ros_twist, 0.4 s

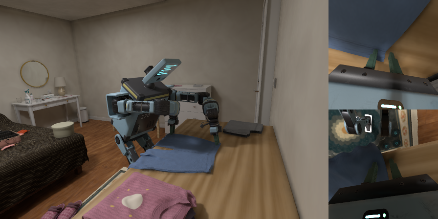R 241 117 795, -10 -3 -99, -29 96 0, 33. L 625 148 796, 17 5 -98, -30 95 0, 32. Base. Camera 1165 -955 1333, -66 71 -24, 74 68 -4

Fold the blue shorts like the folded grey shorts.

right_twist: {linear: {x: 0.003, y: -0.009, z: 0.003}, angular: {x: 0.00, y: 0.01, z: 0.00}}
right_gripper: {position: 0.021}
left_twist: {linear: {x: 0.003, y: -0.009, z: 0.002}, angular: {x: 0.01, y: 0.00, z: 0.00}}
left_gripper: {position: 0.021}
cmd_vel: {linear: {x: 0.000, y: 0.000}, angular: {z: 0.000}}
